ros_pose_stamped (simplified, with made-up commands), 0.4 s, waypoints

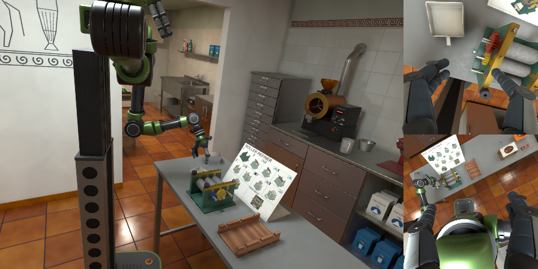R 180 -248 1694, 43 0 -90, -2 -100 -1, 126, tips 0 -75 146, 12 74 147, -12 74 147. L 431 152 1036, 8 5 -100, 54 -84 0, 78, tips 0 48 146, 12 -47 147, -12 -47 147. Base. Camera 163 -1134 1666, 18 92 -34, 98 -16 10
right_pose: {position: {x: 0.1798, y: -0.2475, z: 1.6944}, orientation: {x: -0.975, y: 0.012, z: -0.222, w: 0.003}}
right_gripper: {position: 0.1261}
right_thumb: {thumb_x: 0.0000, thumb_y: -0.0749, thumb_z: 0.1456}
right_index: {index_x: 0.0115, index_y: 0.0736, index_z: 0.1467}
right_middle: {middle_x: -0.0115, middle_y: 0.0736, middle_z: 0.1467}
left_pose: {position: {x: 0.4309, y: 0.1517, z: 1.0362}, orientation: {x: -0.959, y: -0.279, z: -0.044, w: 0.014}}
left_gripper: {position: 0.0776}
left_thumb: {thumb_x: 0.0000, thumb_y: 0.0481, thumb_z: 0.1460}
left_index: {index_x: 0.0115, index_y: -0.0467, index_z: 0.1468}
left_middle: {middle_x: -0.0115, middle_y: -0.0466, middle_z: 0.1471}
base: {forward: 0.0000, left: 0.0000, turn_left: 0.000}

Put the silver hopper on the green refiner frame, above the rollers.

right_pose: {position: {x: 0.1801, y: -0.2475, z: 1.6944}, orientation: {x: -0.975, y: 0.012, z: -0.222, w: 0.003}}
left_pose: {position: {x: 0.5039, y: 0.2963, z: 1.0148}, orientation: {x: -0.874, y: -0.471, z: -0.107, w: 0.062}}
left_gripper: {position: 0.1261}
left_thumb: {thumb_x: 0.0000, thumb_y: 0.0750, thumb_z: 0.1452}
left_index: {index_x: 0.0115, index_y: -0.0737, index_z: 0.1464}
left_middle: {middle_x: -0.0115, middle_y: -0.0735, middle_z: 0.1471}
base: {forward: 0.0001, left: 0.0000, turn_left: 0.000}
